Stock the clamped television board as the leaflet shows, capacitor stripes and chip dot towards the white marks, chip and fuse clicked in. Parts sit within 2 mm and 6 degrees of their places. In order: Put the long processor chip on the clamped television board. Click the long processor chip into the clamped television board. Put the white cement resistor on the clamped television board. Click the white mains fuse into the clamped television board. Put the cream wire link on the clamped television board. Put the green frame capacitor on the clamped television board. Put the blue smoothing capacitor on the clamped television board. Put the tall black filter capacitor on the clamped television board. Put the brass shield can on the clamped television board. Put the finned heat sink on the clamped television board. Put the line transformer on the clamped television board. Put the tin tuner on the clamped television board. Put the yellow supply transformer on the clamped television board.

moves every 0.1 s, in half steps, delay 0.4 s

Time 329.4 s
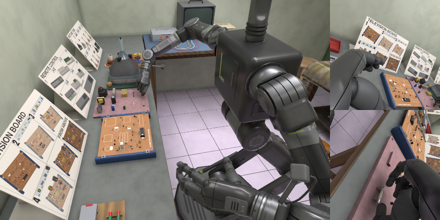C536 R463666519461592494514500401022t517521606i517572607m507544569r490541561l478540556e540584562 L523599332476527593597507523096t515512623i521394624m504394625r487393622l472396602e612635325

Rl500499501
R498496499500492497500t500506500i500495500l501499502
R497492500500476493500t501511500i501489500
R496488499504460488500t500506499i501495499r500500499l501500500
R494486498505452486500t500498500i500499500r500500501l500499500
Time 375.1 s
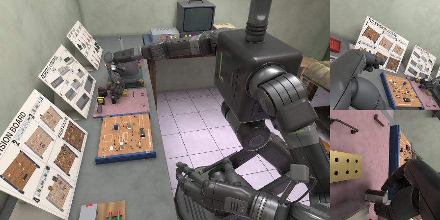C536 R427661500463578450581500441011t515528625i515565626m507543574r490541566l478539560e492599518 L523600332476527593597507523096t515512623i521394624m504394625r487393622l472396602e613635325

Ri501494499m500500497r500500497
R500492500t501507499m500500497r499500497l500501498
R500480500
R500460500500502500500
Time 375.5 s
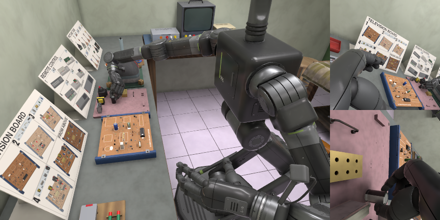C536 R426661500463578450581500441011t515528624i515564625m507543572r491541564l479539558e492599518 L523600332476527593597507523096t515512623i521394624m504394625r487393622l472396602e613635325

R501440496500506500500
R504430481500514500500
R508430461500522500500e548466578
R513436440498530499500e550466572
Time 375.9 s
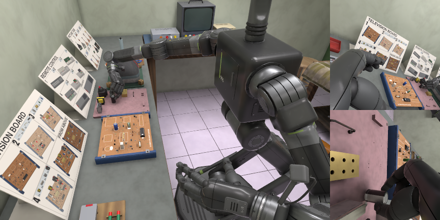C536 R426658500463579450581500441010t515529625i515564626m507544569r490540561l479540556e493598522 L523600331476527593597507523096t515512623i521394624m504394625r487393622l472396602e613635325

R517454414498540499500
R518474391500550500500
R521490380500554500500
R521496380499554502500e513482516
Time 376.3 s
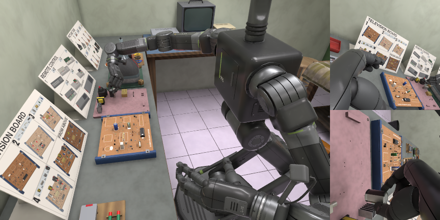C536 R427644493457579456572501430010t515529625i515564626m507543569r490540561l479540556e502591537 L523600332476527593597507523096t515512623i521394624m504394625r487393622l472396602e612635325

R517498392497548500500
R515498403497542500500e480466486
R512500413499538502500
R510500424499534502500
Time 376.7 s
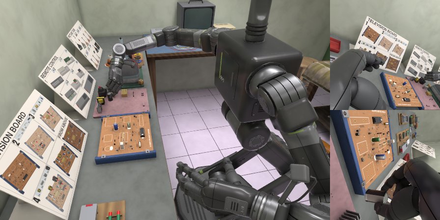C536 R431641471444579475543502410010t515529625i515564626m507543569r490540561l479540556e508588544 L523600332476527593597507523096t515512623i521394624m504394625r487393622l472396602e612635325

R510500434500528500500
R509498438500526500500e470496467
R512500428500530500500e467532457
R511502415500538500500e461558444
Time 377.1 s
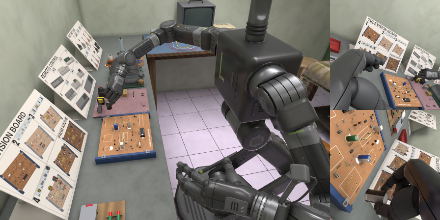C536 R433641454439579491516501401010t515529625i515564626m507543569r490540561l479540556e503581539 L523600331476527593597507523096t515512623i521394624m504394625r487393622l472396602e612635325

R509498404499546502500e453560421
R511498390499552502500e445556390
R511500383499554502500e445548366
R512508386500552500500e454542353
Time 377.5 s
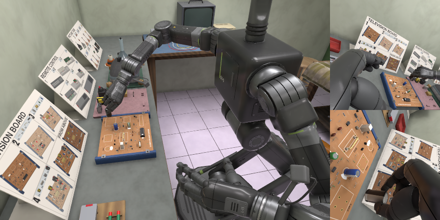C536 R435641440439579504496502400010t515529625i515564626m507543569r490540561l479540556e496584530 L523600331476527593597507523096t515512623i521394624m504394625r487393622l472396602e613635325

R512520396500548500500e469540353
R511538422502538501500e486540378
R508550450502528501500e499538411
R503548478502518501500e505530447
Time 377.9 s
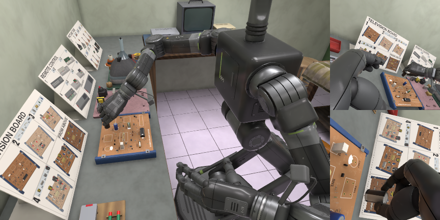C536 R438642417443579525461501408010t515529625i515564626m507543569r490540561l479540556e485594505 L523600331476527593597507523096t515512623i521394624m504394625r487393622l472396602e613635325

R501540491e507522473
R500522500499504502500
hold
hold
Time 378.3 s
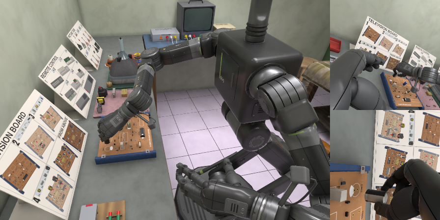C536 R440651406450578537442501418010t515529625i515564626m507543569r490540561l479540556e484602486 L523600331476526593597507523096t515512623i521394624m504394625r487393622l472396602e612635325

R499498502
hold
hold
R498496503
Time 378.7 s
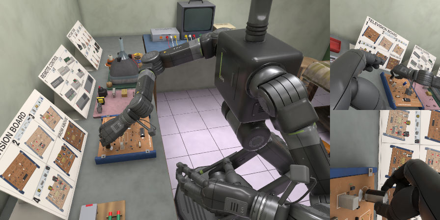C536 R440654405450578537441501419010t515529625i515564626m507543569r490540561l479540556e485604485 L523600331476527593597507523096t515512623i521394624m504394625r487393622l472396602e613635325

hold
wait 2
R500500500
R501502498500498503500
R502504497499498504500
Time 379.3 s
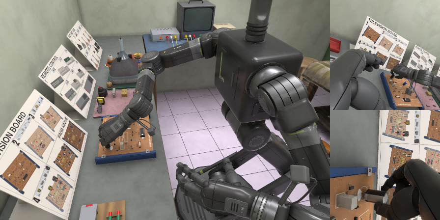C536 R439653405450578537441501419010t515529625i515564626m507543569r490540561l479540556e485603485 L523600331476527593597507523096t515512623i521394624m504394625r487393622l472396602e613635325

hold
R502502501
R500506503
R500508503
R499506502
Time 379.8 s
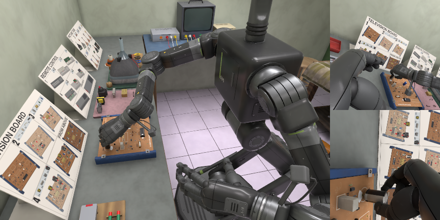C536 R440654405448577537442499419010t515529625i515564626m507543569r490540561l479540556e485604485 L523600331476526593597507523096t515512623i521394624m504394625r487393622l472396602e613635325

hold
hold
hold
hold
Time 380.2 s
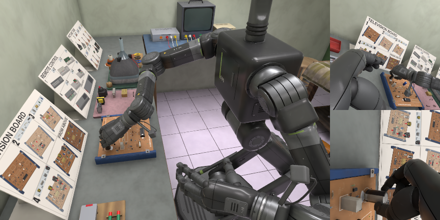C536 R440655405448577537442499419010t515529625i515564626m507543569r490540561l479540556e485605485 L523600331476527593597507523096t515512623i521394624m504394625r487393622l472396602e613635325

hold
R502498501
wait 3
R500500503
R498504503498498499500
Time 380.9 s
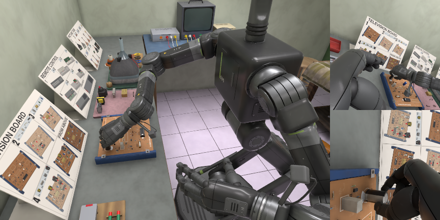C536 R440655405448577537442499419010t515529625i515564626m507543569r490540561l479540556e485605485 L523600331476527593597507523096t515512623i521394624m504394625r487393622l472396602e613635325

hold
R498502503498500499500
hold
hold
hold
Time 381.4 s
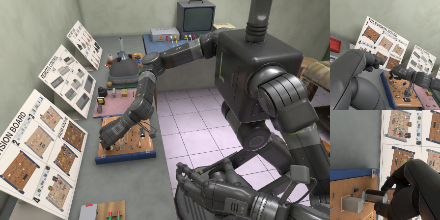C536 R439656405448578536442499418010t515529625i515564626m507543569r490540561l479540556e485605485 L523600331476527593597507523096t515512623i521394624m504394625r487393622l472396602e613635325

hold
hold
R500500503
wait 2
Rt501506499r500501499l500500499
Rt500503500i500497500
R502498501t500499500i500501500r500499500l500500501
Rr500499501l500500501
R499498502t500498500i500501500
Rt500498500i500502500
R499496502t500496500i500504500
R499494502t500492500i500508500m500500502r500500502l501500501
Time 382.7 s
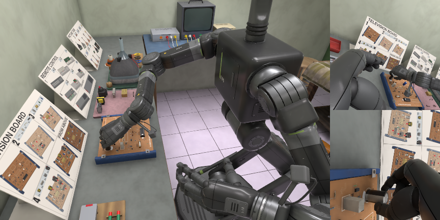C536 R440656405449578536442499419011t515529625i515565626m507543569r490541561l478540555e485605486 L523600331476526593597507523096t515512623i521394624m504394625r487393622l472396602e613635325

R499490502t500487500i500513500m500499503l501499502
R500482503m499500504r500500502l501499503
R501472506m499500504r500500502l500500502
R500470524500504500500r500500502l500500502
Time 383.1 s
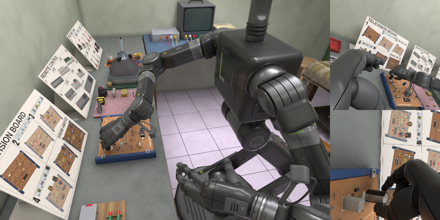C536 R440656405449578536442499419016t515525625i515569626m507543569r490540561l478540556e485605486 L523600331476526593597507523096t515512623i521394624m504394625r487393622l472396602e613635325

R498474548500510500500r500500502
R496484575498516499500e501488554
R495492594498520499500e504488567
R496498607500520497500
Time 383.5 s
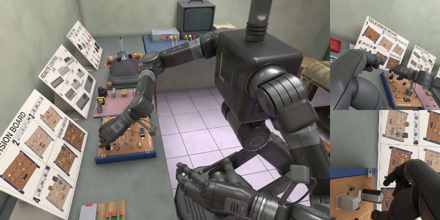C536 R440652406449578536442499419033t515514625i515580626m506543573r490540564l478539559e485603487 L523600331476526593597507523096t515512623i521394624m504394625r487393622l472396602e613635325

R497500608501522498500
R497502608501522498500
R495502609498522499500e524492573
R493502610498522499500
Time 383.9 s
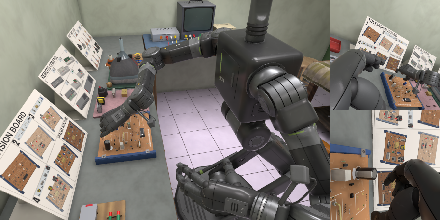C536 R439649421453579541433498426034t515513625i515581626m506543574r490540566l478539560e486601500 L523600331476526593597507523096t515512623i521394624m504394625r487393622l472396602e613635325

R495500611500522497500
R497502608501522498500
R496500610501522498500e534486566
R495502609498522499500e537482565
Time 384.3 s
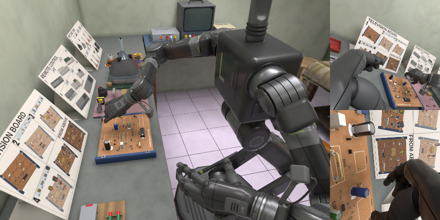C536 R439650444460579546423499437034t515513625i515581626m506543574r490540566l478539560e491600516 L523600331476526593597507523096t515512623i521394624m504394625r487393622l472396602e612635325

R493500610498522499500
R495502609498522499500
R495502611500522500500
R495502609500522500500
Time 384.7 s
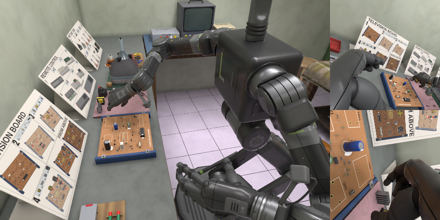C536 R439650466469580552414500449034t515513625i515581626m506543574r490540566l478539560e498598530 L523600331476526593597507523096t515512623i521394624m504394625r487393622l472396602e612635325

R495502609500522497500e542480544
R495502609498522499500e542478542
R494506606500522500500e540480538
R496518593500518500500
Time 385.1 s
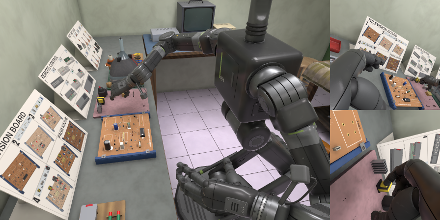C536 R438650488477580555407499463034t515513625i515581626m506543574r490540566l478539560e508596541 L523600331476527593597507523096t515512623i521394624m504394625r487393622l472396602e612635325

R496524575498516499500
R498534552498512499500
R498538530500508500500
R499526512
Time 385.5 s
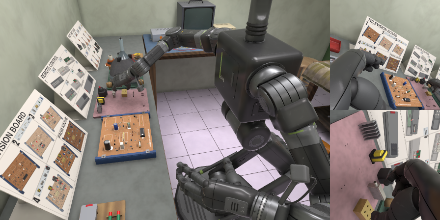C536 R437652510486581557403500477034t515513625i515581626m506543574r490540566l478539560e515592549 L523600332476527593597507523096t515512623i521394624m504394625r487393622l472396602e613635325

R498510503
hold
hold
hold
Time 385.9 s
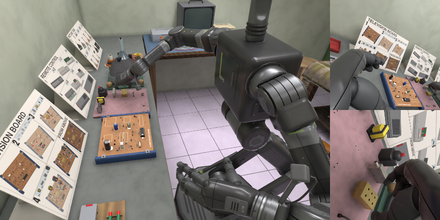C536 R437658520491581558401500485034t515513625i515581626m506543574r490540566l478539560e517593550 L523599332476527593597507523096t515512623i521394624m504394625r487393622l472396602e613635325

hold
hold
R500498497
R498498496
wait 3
R500514503t500505500i500495500
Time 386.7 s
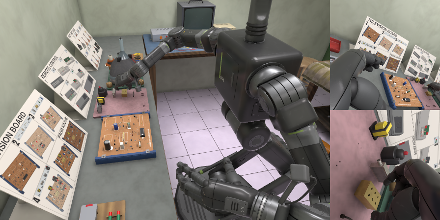C536 R437659519491581558401500485034t515513625i515581626m506543574r490540566l478539560e517593549 L523600332476527593597507523096t515512623i521394624m504394625r487393622l472396602e612635325

R500530503
R502532501t500505500i500495500
R500522500t500505500i500493500
R500512500t500504500
R498506499t500505499i500493499
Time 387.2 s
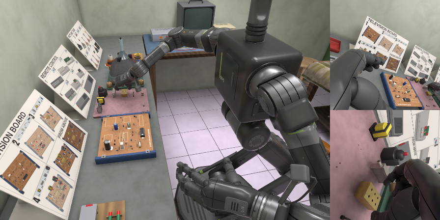C536 R437660519491581558401500485031t515515625i515578626m506543574r490540566l478539560e517595549 L523600332476527593597507523096t515512623i521394624m504394625r487393622l472396602e612635325

R498502499t500505499i500493499
Rt500505500i500494500
Ri500498500
Rt500502499i500497499l501500499
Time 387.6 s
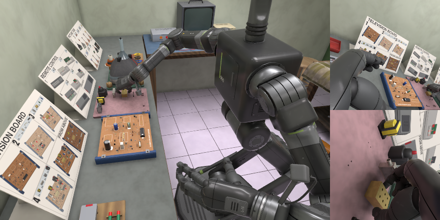C536 R437665520491581558401500485022t515521625i515571626m506543574r490540566l478539560e517596548 L523600332476527593597507523096t515512623i521394624m504394625r487393622l472396602e612635325

Rt500504498i500495498m500500497r500500497l501500497
hold
Rt501507499i501493499m500500497r500500497
R500492500m500500497r500500497l500500498
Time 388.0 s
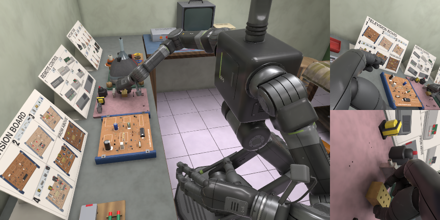C536 R437665519491581558401500485017t515524625i515568626m506543574r490540566l478539560e517596548 L523600332476527593597507523096t515512623i521394624m504394625r487393622l472396602e612635325

R500480500m500500497l500500498
R500462497t500506499m500500497r500501498l500501498
R501444491
R504434473m500501498r500501498l500501499
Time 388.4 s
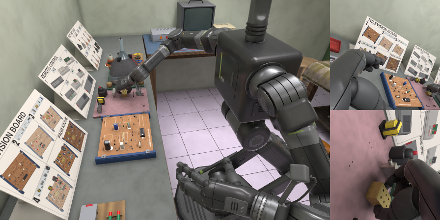C536 R437665519491581558401500485016t515524624i515567625m506543571r490540562l479539557e517596548 L523600332476527593597507523096t515512623i521394624m504394625r487393622l472396602e612635325

R509434443e476486486
R512450413e459496471
R514470393e446508455
R517490385501500498500e440520443
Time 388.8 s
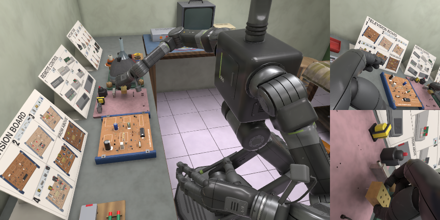C536 R438655517491581558401500485016t515524624i516567626m506543567r490541560l478540555e517593550 L523599332476527593597507523096t515512623i521394624m504394625r487393622l472396602e612635325

R518496383e438524432
R519500386e440526426
R516500387e441524420
R516500387e446524413
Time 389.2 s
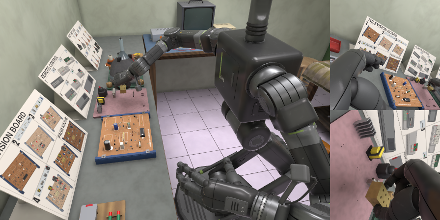C536 R441648497491581558401500484017t515524624i516567626m506544567r490541559l478540554e507594541 L523599332476527593597507523096t515512623i521394624m504394625r487393622l472396602e613635325

R517498385e451522407
R518498383e456520403
R518500388e461518399
R519500386e467516394
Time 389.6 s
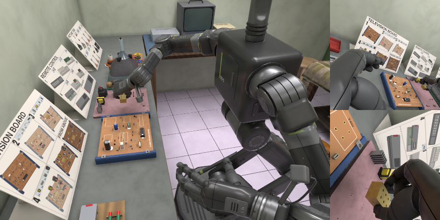C536 R444648474491581558401500485017t515524624i516567626m506544567r490541559l478540554e496599525 L523600331476527593597507523096t515512623i521394624m504394625r487393622l472396602e613635325

R518500388
R518502388498498499500
R517506392
R515514405
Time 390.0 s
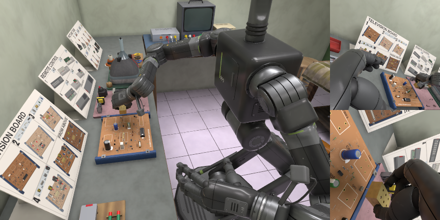C536 R448648453491581558401500485017t515524624i516567626m506544567r490541559l478540554e489602510 L523600331476527593597507523096t515512623i521394624m504394625r487393622l472396602e613635325

R513528426
R509538455500500500500e507514451
R504540481
R500528497
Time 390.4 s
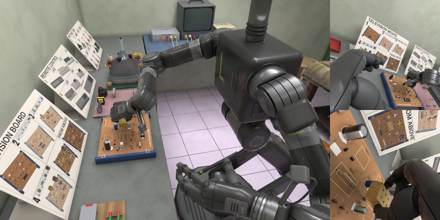C536 R452649428491581558401500484017t515524624i516567626m506544567r490541559l478540554e486606483 L523600331476527593597507523096t515512623i521394624m504394625r487393622l472396602e612635325

hold
hold
hold
hold
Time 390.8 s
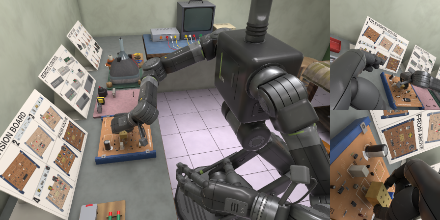C536 R453657422491581558401501484017t515524624i516567626m506544567r490541559l478540554e487609477 L523600331476527593597507523096t515512623i521394624m504394625r487393622l472396602e613635325

R500500503
hold
R501500506
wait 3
R499500502
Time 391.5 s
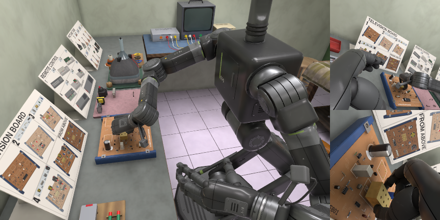C536 R453657422491581558401500484017t515524624i516567626m506544567r490541559l478540554e487609477 L523600331476526593597507523096t515512623i521394624m504394625r487393622l472396602e613635325

R497502498500502503500
R495504497
hold
R499504502
R499506502
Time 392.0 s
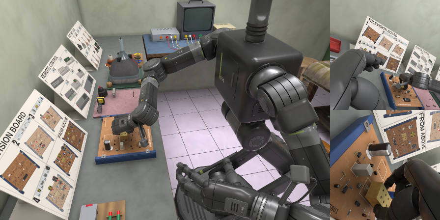C536 R453657423491581558401500484017t515524624i516567626m506544567r490541559l478540554e487610477 L523600331476526593597507523096t515512623i521394624m504394625r487393622l472396602e613635325

R499508502
R500508503
R500506503
hold
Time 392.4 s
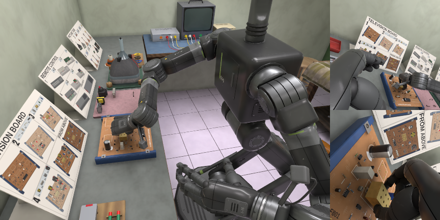C536 R452659422490581558401499485017t515524624i516567626m506544567r490541559l478540554e487610476 L523600331476526593597507523096t515512623i521394624m504394625r487393622l472396602e613635325

hold
Rt500504500i500495499r500501500
R502498501t500501500i500498500
Rt500499500i500501500r500499500
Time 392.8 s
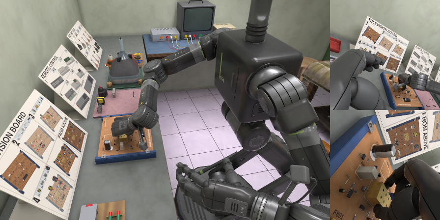C536 R452660422490581558401499485017t515524624i516567626m506544567r490541559l478540554e488611476 L523600331476526593597507523096t515512623i521394624m504394625r487393622l472396602e613635325

R499498502t500499500i500501500r500499500
R499498502t500498500i500502500
R499496502t500497500i500502500
R500494503t500496500i500503500
R499490502t500498500i500504500m500500502r500500502l500500502
R499480502m500499505r500499503
R498468503m500500506l500500503
R484462523502500501500m500500505r500500502
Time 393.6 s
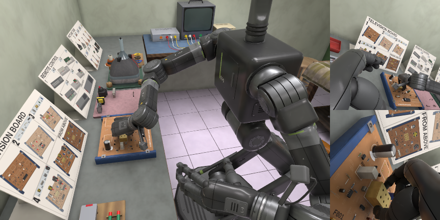C536 R452660422491581558401499485021t515521624i515570626m506544567r490540559l478540554e488611476 L523600331476527593597507523096t515512623i521394624m504394625r487393622l472396602e613635325

R468466546r500500502
R448476571503500500500m500500502r500500502l500500501e489472558
R436486584503500500500r500500502e492472567
R431494591504500501500r500501502l501499502e496478568
